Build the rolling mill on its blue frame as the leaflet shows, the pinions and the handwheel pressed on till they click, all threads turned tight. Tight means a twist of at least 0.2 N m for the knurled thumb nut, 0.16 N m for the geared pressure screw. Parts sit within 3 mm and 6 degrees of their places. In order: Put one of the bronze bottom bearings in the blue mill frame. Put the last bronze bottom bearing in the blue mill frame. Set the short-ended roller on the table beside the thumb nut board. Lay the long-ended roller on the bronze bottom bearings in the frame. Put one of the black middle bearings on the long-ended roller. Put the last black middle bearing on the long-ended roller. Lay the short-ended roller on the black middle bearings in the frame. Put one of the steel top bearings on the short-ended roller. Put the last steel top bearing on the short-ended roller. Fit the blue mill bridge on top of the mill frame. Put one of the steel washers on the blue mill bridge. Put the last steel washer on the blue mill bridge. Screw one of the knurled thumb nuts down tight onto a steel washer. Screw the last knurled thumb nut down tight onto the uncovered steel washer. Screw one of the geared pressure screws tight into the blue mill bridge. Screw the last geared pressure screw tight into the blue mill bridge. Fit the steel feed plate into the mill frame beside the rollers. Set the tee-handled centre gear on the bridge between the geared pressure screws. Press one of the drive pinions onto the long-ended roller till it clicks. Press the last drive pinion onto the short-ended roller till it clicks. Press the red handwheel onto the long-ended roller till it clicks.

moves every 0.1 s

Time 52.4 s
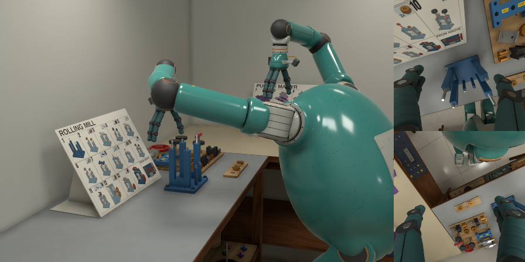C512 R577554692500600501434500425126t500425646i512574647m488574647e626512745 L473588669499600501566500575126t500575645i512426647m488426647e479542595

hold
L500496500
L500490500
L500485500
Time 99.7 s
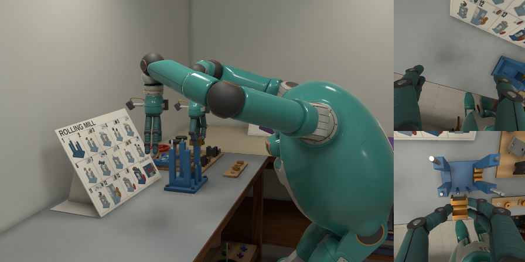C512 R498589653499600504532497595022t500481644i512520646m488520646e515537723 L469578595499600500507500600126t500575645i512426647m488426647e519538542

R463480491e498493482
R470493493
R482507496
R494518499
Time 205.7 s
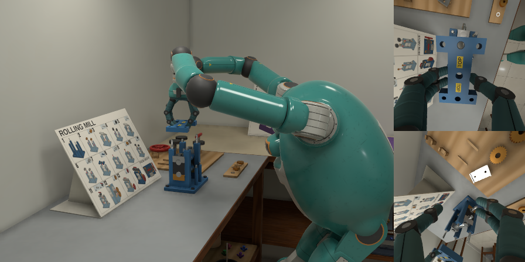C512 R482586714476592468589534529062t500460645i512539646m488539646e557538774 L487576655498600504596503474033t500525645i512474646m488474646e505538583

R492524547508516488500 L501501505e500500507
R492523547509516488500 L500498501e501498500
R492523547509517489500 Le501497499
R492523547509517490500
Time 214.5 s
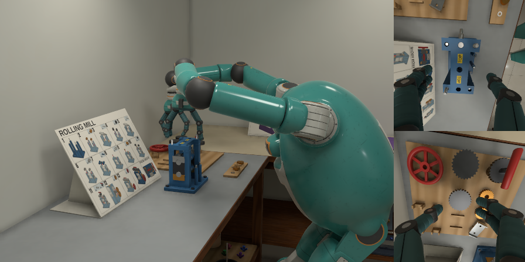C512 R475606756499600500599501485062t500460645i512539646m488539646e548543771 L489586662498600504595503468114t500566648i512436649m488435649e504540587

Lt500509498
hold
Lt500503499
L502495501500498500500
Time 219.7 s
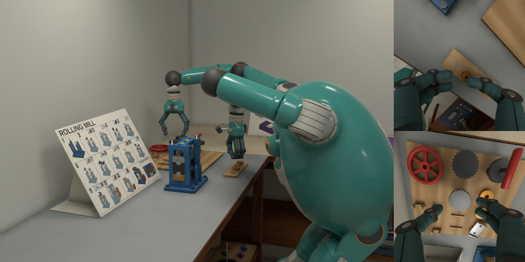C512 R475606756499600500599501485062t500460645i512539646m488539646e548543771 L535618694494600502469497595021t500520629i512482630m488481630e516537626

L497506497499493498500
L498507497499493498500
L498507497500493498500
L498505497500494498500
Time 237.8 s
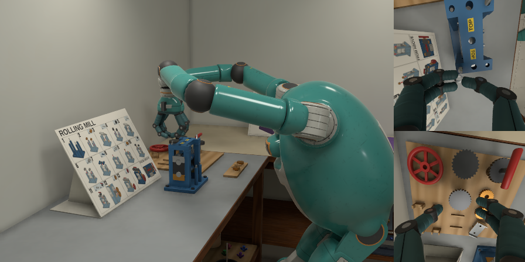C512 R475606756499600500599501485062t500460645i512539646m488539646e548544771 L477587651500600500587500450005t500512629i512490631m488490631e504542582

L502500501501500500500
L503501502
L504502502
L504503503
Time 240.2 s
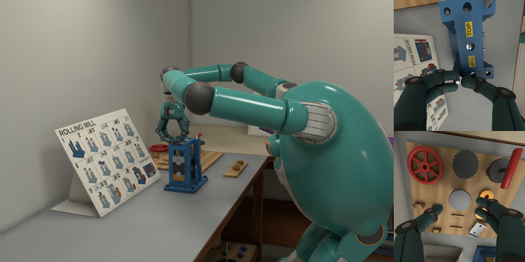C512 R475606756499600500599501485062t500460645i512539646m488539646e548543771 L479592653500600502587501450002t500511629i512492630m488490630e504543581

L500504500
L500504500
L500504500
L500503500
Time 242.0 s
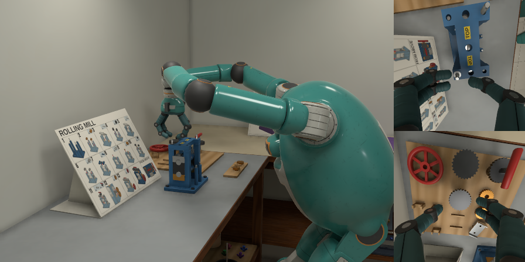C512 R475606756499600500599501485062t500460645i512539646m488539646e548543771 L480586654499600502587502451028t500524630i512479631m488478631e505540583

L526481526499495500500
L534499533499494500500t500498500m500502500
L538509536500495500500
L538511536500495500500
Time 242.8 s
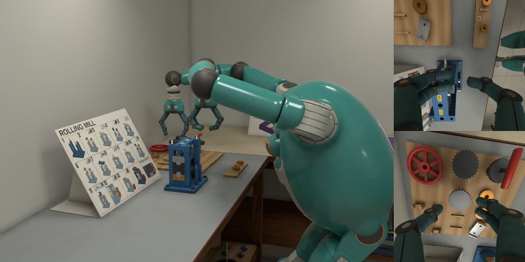C512 R475606756500600500599500485062t500460645i512539646m488539646e548544771 L511589684500600500594500465024t500521630i512480631m488480631e509537609

L537513536500495500500
L537515535500495500500
L535522533500494500500
L532529531500494500500
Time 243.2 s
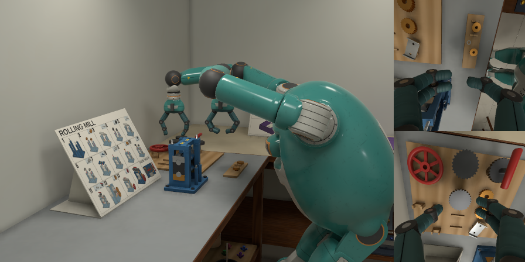C512 R475606756499600500599501485062t500460645i512539646m488539646e548543771 L526596699499600499596501473024t500521630i512480631m488480631e515539626

L527537526500495500500
L521542520500496500500
L514544514501496500500
L509543508501496500500
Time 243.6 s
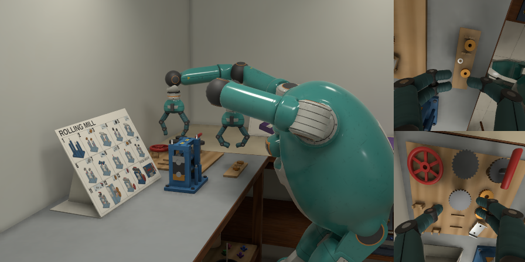C512 R475606756499600500599501485062t500460645i512539646m488539646e548544771 L536614709499600499598500480024t500521630i512480631m488480631e520548637

L504534503501497500500
L502522501
L500511500500499500500
hold
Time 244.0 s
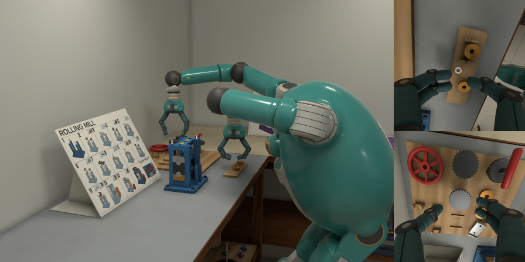C512 R475606756499600500599501485062t500460645i512539646m488539646e548544771 L537625710499600499599500483024t500521630i512480631m488480631e520554638

hold
hold
L500507500
L500515500501500500500
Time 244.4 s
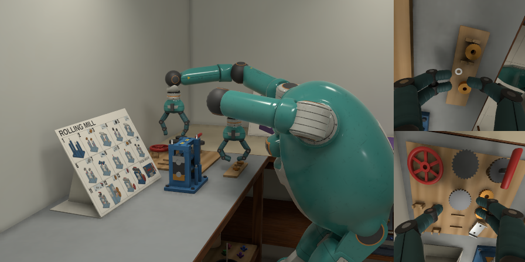C512 R475606756499600500599501485062t500460645i512539646m488539646e548543771 L537627710499600499599500483024t500521630i512480631m488480631e520555639

L501517499
L500514499
L500508500
hold
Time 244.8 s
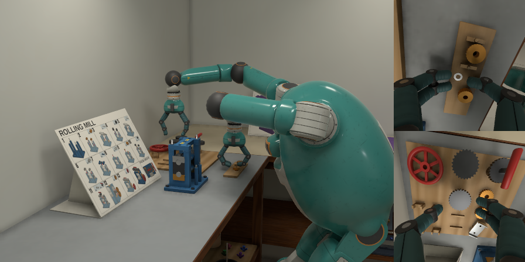C512 R475606756499600500599501485062t500460645i512539646m488539646e548544771 L537632710499600500599501483024t500521630i512480631m488480631e520558639

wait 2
L500501500
L500503500
L500504500
L499504500
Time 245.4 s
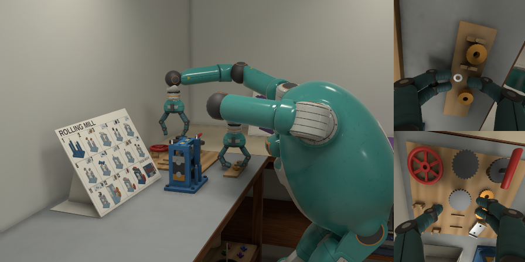C512 R475606756499600500599501485062t500460645i512539646m488539646e548544771 L537633710499600500599501483024t500521630i512480631m488480631e520559639

L499503500
L500500500
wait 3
Lm500499500
hold
Li500501500m500501500
Lt500495500i500505500m500505500
L500501500
Li500505500m500505500
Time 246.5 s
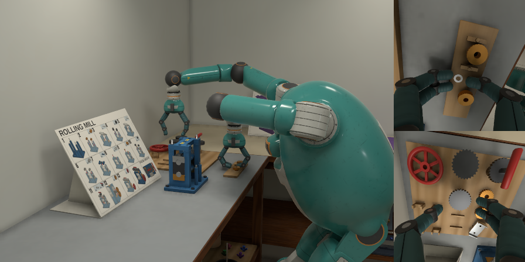C512 R475606756499600500599501485062t500460645i512539646m488539646e548544771 L537633710499600500599501483018t500518630i512483631m488483631e520559639

L500502500t500497500i500505500m500505500
Lt500497500i500505500m500505500
Li500505500m500505500
Lt500497500i500505500m500505500
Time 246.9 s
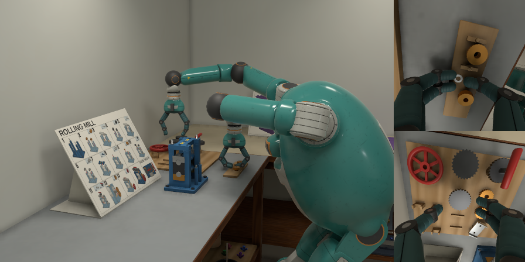C512 R475606756499600500599501485062t500460645i512539646m488539646e548544771 L537633710499600500599501483010t500515630i512488631m488488631e520559639

L500501500t500496500i500505500m500505500
Lt500496500i500505500m500505500
Lt500496500i500505500m500505500
Lt500499499i500501499m500501499
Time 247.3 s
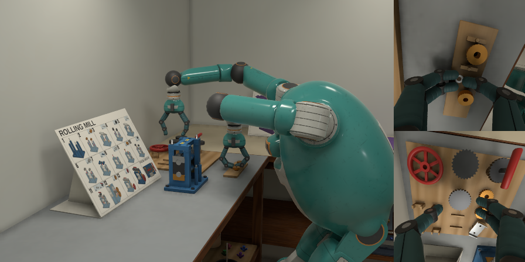C512 R475606756499600500599501485062t500460645i512539646m488539646e548544771 L537633710499600500599501483004t500513630i512491631m488492631e520559639

Lt500497497i500503498m500502498
hold
L500501500
hold
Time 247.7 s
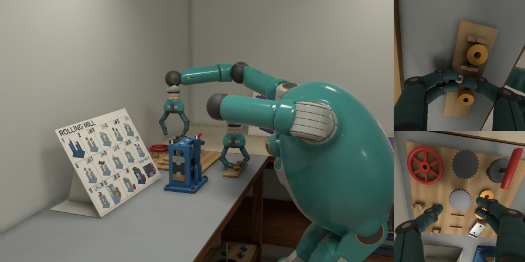C512 R475606756499600500599501485062t500460645i512539646m488539646e548544771 L537633710499600500599501483005t500513629i512491631m488492630e520559639

Lm500501499
hold
hold
L500496500
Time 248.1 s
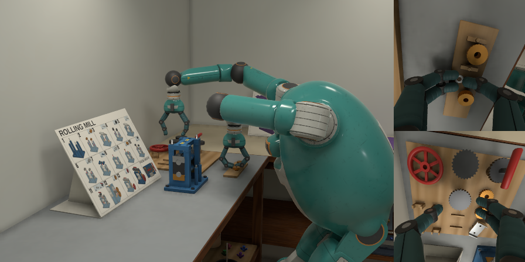C512 R475606756499600500599501485062t500460645i512539646m488539646e548544771 L537633710499600500599501483005t500513629i512491631m488492630e520559639

L500490500
L499480499
L497471497
L492461493
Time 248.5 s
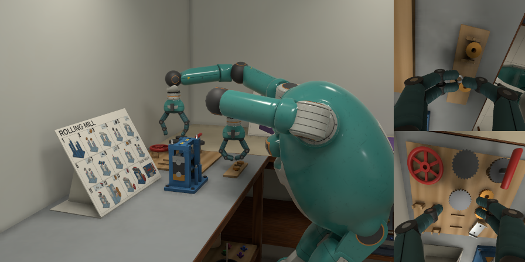C512 R475606756499600500599501485062t500460645i512539646m488539646e548544771 L536623709499600500599501483005t500513629i512491631m488492630e519554637

L486455487
L480456480
L475460474
L470466470500500500500
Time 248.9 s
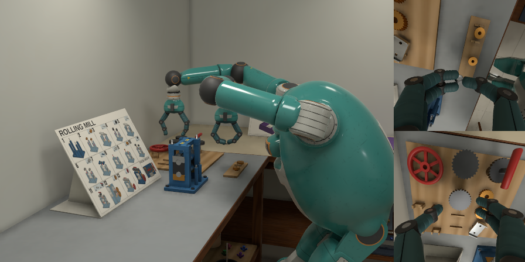C512 R475606756499600500599501485062t500460645i512539646m488539646e548544771 L528606701499600500599501483005t500513629i512491631m488492630e514544627

L467470468
L467472467
L467472467
L467473467500500500500
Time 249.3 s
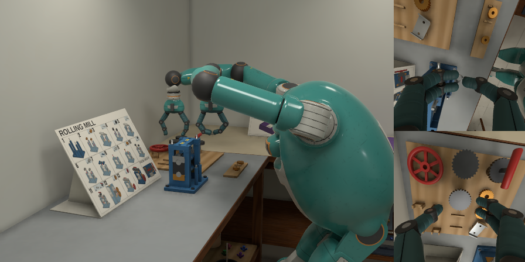C512 R475606756499600500599501485062t500460645i512539646m488539646e548544771 L512591684499600501599501483005t500513629i512491631m488492630e509538611

L467473467
L468479468
L472488473500500500500
L483502484e498499483
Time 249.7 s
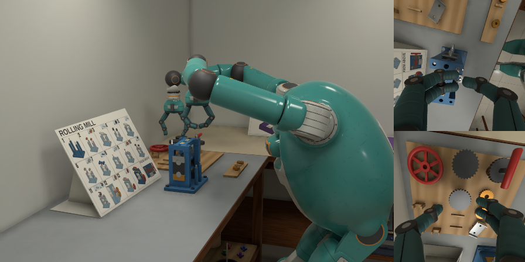C512 R475606756499600500599501485062t500460645i512539646m488539646e548544771 L500584671499600502599501483005t500513629i512491631m488492630e506536597

L494512494e498504492
L499510499e499503498
Le499503500
hold
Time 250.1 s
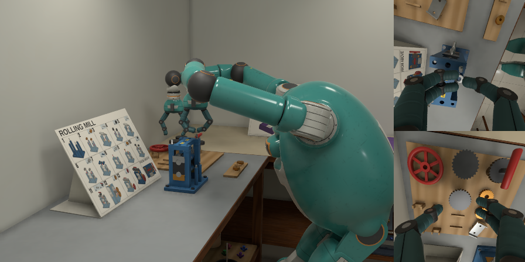C512 R475606756499600500599501485062t500460645i512539646m488539646e548544771 L499587671499600501599501483005t500513629i512491631m488492630e506537595

hold
hold
hold
L501501501t500497499i500504497
L502502503
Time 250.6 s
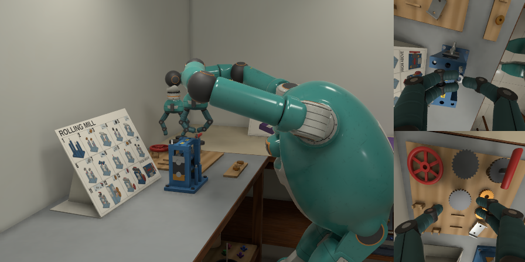C512 R475606756499600500599501485062t500460645i512539646m488539646e548544771 L499587671499600501599501483005t500513629i512491631m488492630e506537596

L502502504
L502502504
L502503504
L501503504499500501500
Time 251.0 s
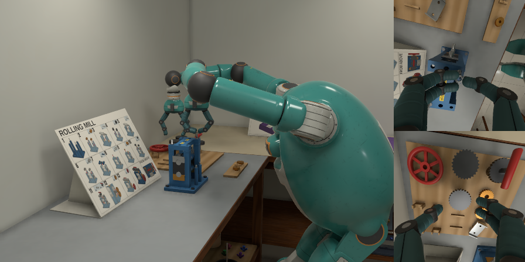C512 R475606756499600500599501485062t500460645i512539646m488539646e548544771 L500588672499600501599501483005t500513630i512491630m488492630e506537597

L501502503
L501502501500500500500
L500503500
L500503500
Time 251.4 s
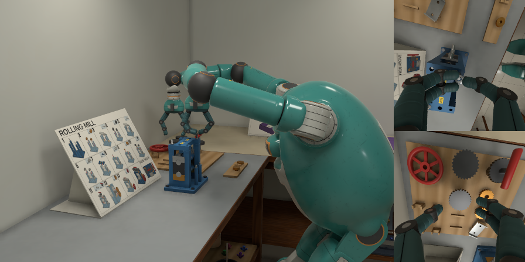C512 R475606756499600500599501485062t500460645i512539646m488539646e548544771 L500590673499600501599501483005t500514630i512491630m488492630e506538598

L500503501
L500504500
L500505500
L500505500
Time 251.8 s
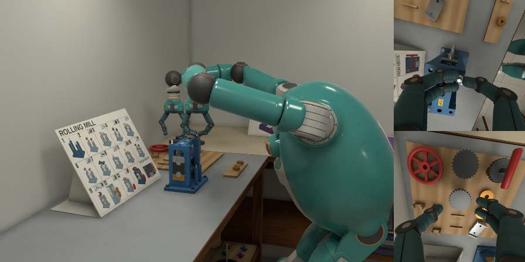C512 R475606756499600500599501485062t500460645i512539646m488539646e548544771 L500591673499600501599501483005t500514630i512491630m488492630e506539598

L500505500
L500505500
L500505500
L501505500
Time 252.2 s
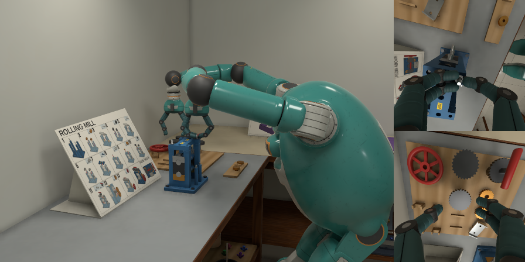C512 R475606756499600500599501485062t500460645i512539646m488539646e548544771 L500593673499600501599501483005t500514630i512491630m488492630e505540598

L501504500
L500500500
hold
hold
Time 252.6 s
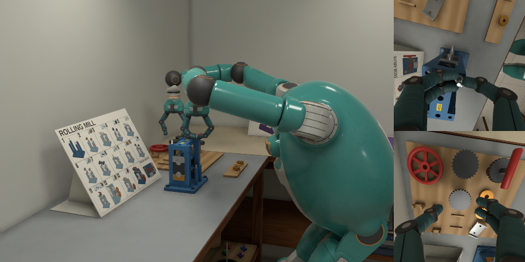C512 R475606756499600500599501485062t500460645i512539646m488539646e548544771 L500594673499600501599501483005t500513630i512491630m488492630e505540598

hold
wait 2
Li500503499m500501500
Lt500499499i500501499
Lt500501500i500499500m500499500
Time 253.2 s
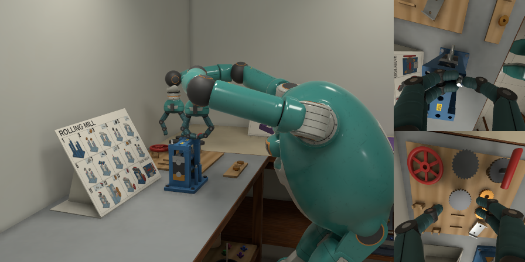C512 R475606756499600500599501485062t500460645i512539646m488539646e548544771 L500594673499600501599501483005t500513630i512491630m488492630e505540598

Lt500502500i500498500m500498500
L500500500500501500500t500504500i500496500m500496500
Lt500504500i500496500m500496500
hold
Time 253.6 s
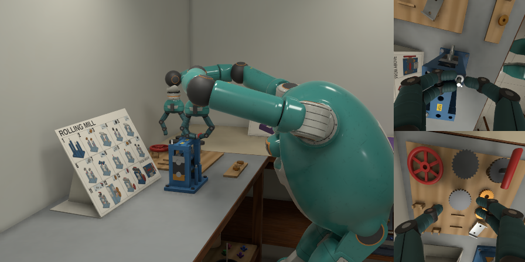C512 R475606756499600500599501485062t500460645i512539646m488539646e548544771 L500594673499600501598501482012t500517630i512487630m488488630e505540598

L500498500t500503500i500496500m500496500
L500490500500499500500t500510500i500488500m500487500
L501480501500497500500i500488500m500487500
L508474506500489500500
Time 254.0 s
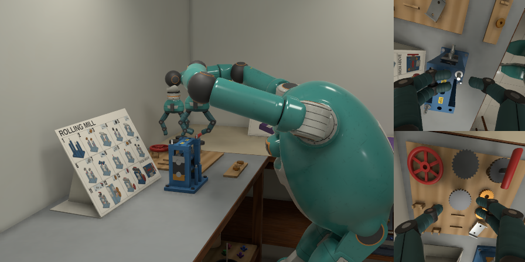C512 R475606756499600500599501485062t500460645i512539646m488539646e548544771 L501588674499600501599501486031t500525630i512477630m488477630e506538599

L517476512500481500500
L526496518500477500500
L532518522500475499500
L535529524499476499500
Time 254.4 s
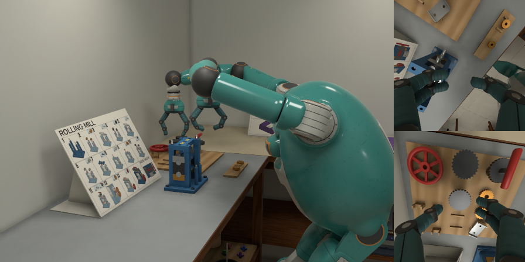C512 R475606756499600500599501485062t500460645i512539646m488539646e548544771 L513589682499600500598501522036t500527630i512475630m488475630e508534606

L536531525500478500500
L537532525500479500500
L536532525500479500500
L535533524500477500500e512508531
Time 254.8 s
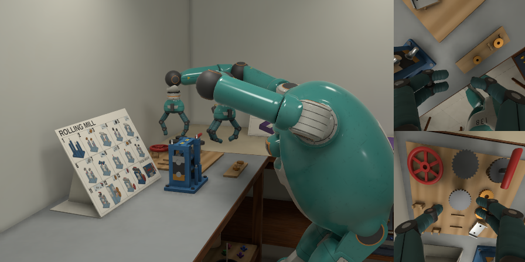C512 R475606756499600500599501485062t500460645i512539646m488539646e548544771 L528603694499600499586501552036t500527630i512475630m488474630e512538619

L532533522500475500500e513508529
L525536517500478500500e511512524
L518539512501484500500
L510532506501489500500
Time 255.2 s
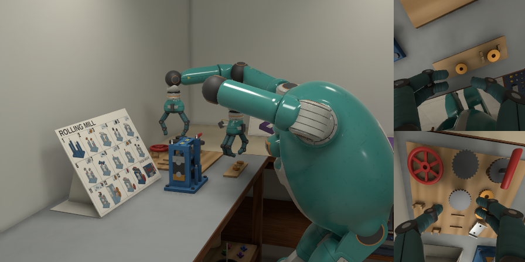C512 R475606756499600500599501485062t500460645i512539646m488539646e548544771 L538620700499600499567501574036t500527630i512475630m488474630e516544631

L504522502500492500500
L500511501
hold
L500500500
hold
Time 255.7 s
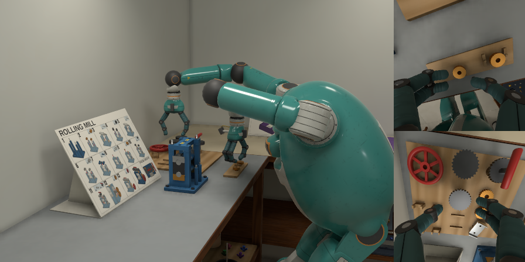C512 R475606756499600500599501485062t500460645i512539646m488539646e548544771 L539624701499600499563501578036t500527630i512475630m488474630e517547632

L500501500
L500506500
L500512500
L500515500
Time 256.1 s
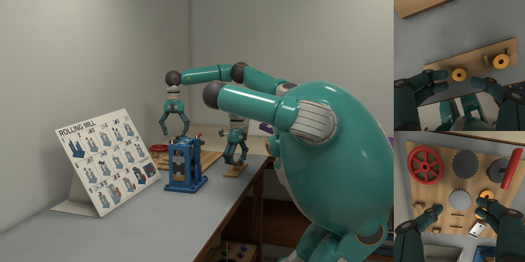C512 R475606756499600500599501485062t500460645i512539646m488539646e548544771 L539627701499600499563501578036t500527630i512475630m488474630e517548633

L500515500
L500513500501500500500
L500510500
L500506499
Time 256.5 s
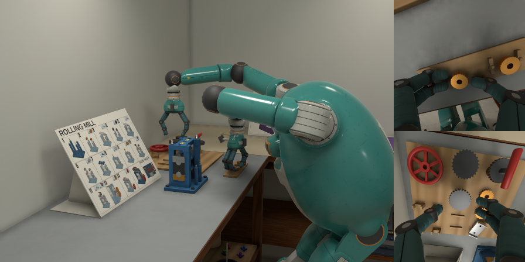C512 R475606756499600500599501485062t500460645i512539646m488539646e548544771 L539632701499600500563500578036t500527630i512475630m488474630e517552633

hold
hold
Lt500494500i500504500m500504500
Lt500487500i500512500m500512500
hold
